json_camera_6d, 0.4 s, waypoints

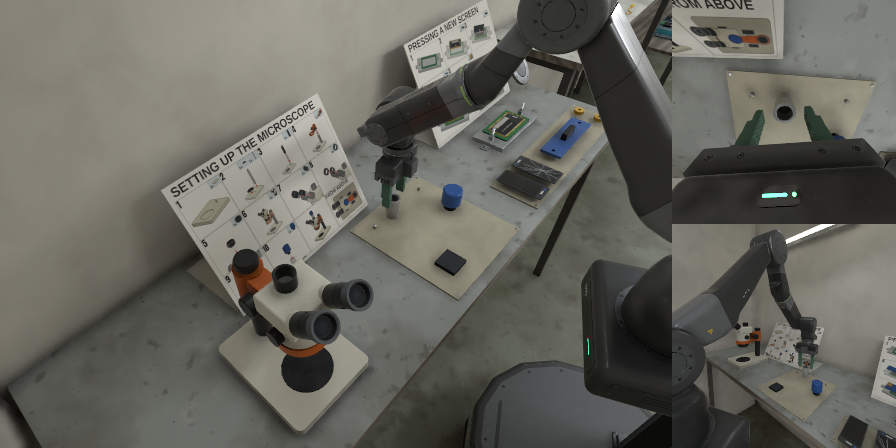R 135 -70 1048, 3 70 72, 55 -61 57, 58. Base. Camera 1564, -3 -70 -72
{"arm": {"position": [0.135, -0.070, 1.048], "rotation": [-0.834, -0.377, 0.403, 0.551, -0.609, 0.570], "gripper": 0.058}, "base": [0.000, 0.000, 0.000]}

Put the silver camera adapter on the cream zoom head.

{"arm": {"position": [0.136, -0.049, 1.069], "rotation": [-0.834, -0.377, 0.403, 0.551, -0.609, 0.570], "gripper": 0.058}, "base": [0.000, 0.000, 0.000]}
